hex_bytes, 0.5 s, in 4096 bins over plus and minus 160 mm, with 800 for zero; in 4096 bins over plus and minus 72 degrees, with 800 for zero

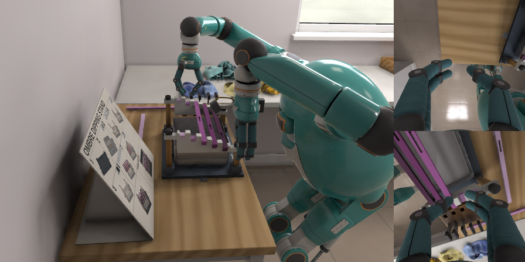R -22 454 1269, -2 100 -3, -95 -1 30, 22, tips 0 -20 145, 12 19 147, -12 19 147. L 120 419 754, 0 100 0, -8 0 100, 27, tips 0 23 146, 12 -22 147, -12 -21 146. Base. Camera 648, 1 44 90, 100 -3 0

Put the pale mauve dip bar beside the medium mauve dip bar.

3EEBBE8F77FA7E2AD4CCA8007E080580081F807800800800800800800800800800C8D800800800800800800800800800800800800
